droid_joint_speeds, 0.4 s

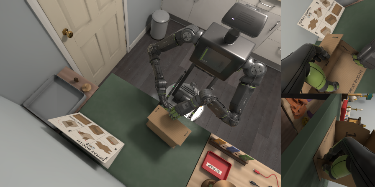R joints 18 40 -47 110 33 -31 -56, 479 -95 28, 79 1 -61, -1 100 1, 0, tips 16 34 123, 23 46 124, 4 46 125, -12 46 122, -28 49 109. L joints 50 16 -46 117 32 -95 28, 465 3 208, 12 -2 -99, -82 56 -11, 71, tips 15 -3 124, 22 -87 126, 4 -90 126, -12 -91 122, -28 -93 108. Torso joints 422. Base. Camera 860 -14 1177, -33 -23 -91, -62 79 3

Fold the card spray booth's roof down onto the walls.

[0.00, 0.00, 0.00, 0.00, 0.00, 0.00, 0.00, 1.00, 0.003, 0.000, 0.001, -0.001, -0.002, -0.002, 0.000, 0.000, 0.000, 0.000, 0.000, 0.000, 0.000, 0.000, 0.000, -0.08, 0.02, -0.03, -0.02, -0.02, 0.06, -0.01, 0.25, 0.000, 0.000, 0.000, -0.001, -0.006, -0.003, 0.000, 0.000, 0.000, 0.000, 0.000, 0.000, 0.000, 0.000, 0.000, 0.000, 0.000, 0.000, 0.000]
